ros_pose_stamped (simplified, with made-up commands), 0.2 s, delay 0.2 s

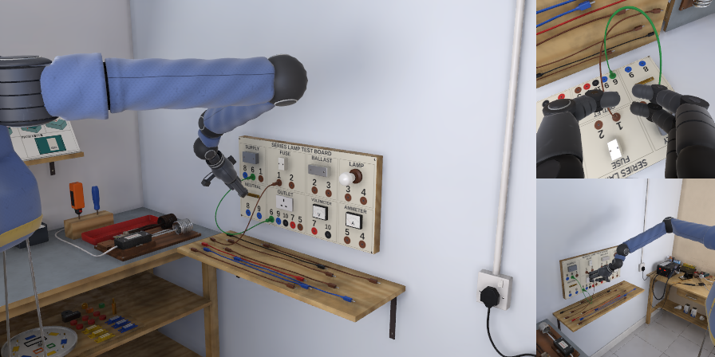R 920 -361 1084, 73 -12 -68, 51 75 42, 15, tips 0 -20 159, 15 18 160, -15 18 160. Base. Camera -832 -1059 1577, 92 31 -24, 32 -95 -1
pose: {position: {x: 0.9197, y: -0.3611, z: 1.0836}, orientation: {x: 0.343, y: 0.848, z: 0.090, w: 0.393}}
gripper: {position: 0.0154}
thumb: {thumb_x: 0.0000, thumb_y: -0.0197, thumb_z: 0.1590}
index: {index_x: 0.0152, index_y: 0.0183, index_z: 0.1603}
middle: {middle_x: -0.0152, middle_y: 0.0181, middle_z: 0.1603}
base: {forward: 0.0000, left: 0.0000, turn_left: 0.000}

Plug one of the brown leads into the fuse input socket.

pose: {position: {x: 0.9510, y: -0.4388, z: 1.1221}, orientation: {x: 0.419, y: 0.801, z: 0.084, w: 0.419}}
gripper: {position: 0.0151}
thumb: {thumb_x: 0.0000, thumb_y: -0.0195, thumb_z: 0.1594}
index: {index_x: 0.0152, index_y: 0.0183, index_z: 0.1608}
middle: {middle_x: -0.0152, middle_y: 0.0181, middle_z: 0.1609}
